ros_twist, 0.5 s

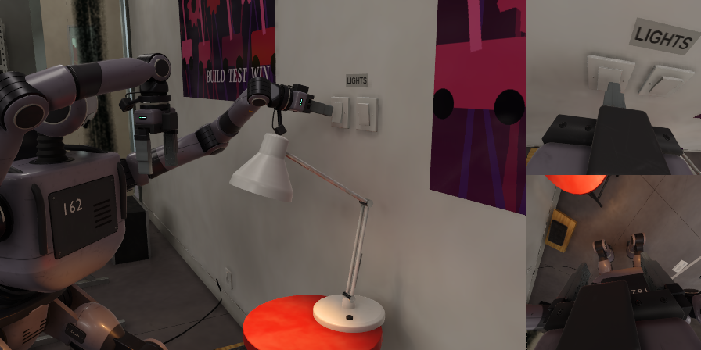R 341 18 969, 0 0 -100, 0 -100 0, 94. L 623 435 1061, 72 64 -27, 67 -75 0, 0. Camera 935 -904 1151, -35 92 -19, 94 35 -2

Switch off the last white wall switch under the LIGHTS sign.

right_twist: {linear: {x: 0.000, y: 0.000, z: 0.000}, angular: {x: 0.00, y: 0.00, z: 0.00}}
right_gripper: {position: 0.094}
left_twist: {linear: {x: 0.100, y: -0.129, z: 0.005}, angular: {x: 0.00, y: 0.00, z: 0.00}}
left_gripper: {position: 0.000}
